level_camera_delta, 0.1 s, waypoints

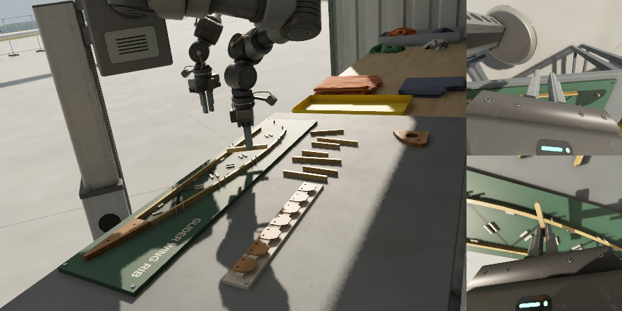R -6 423 1174, 1 100 0, -5 0 -100, 7. L -140 371 1458, 0 100 -1, 75 1 66, 17. Base. Camera 498, -5 36 93, 99 13 0

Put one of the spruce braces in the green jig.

R471503496500495500493 L500501499500502500500 B500500500
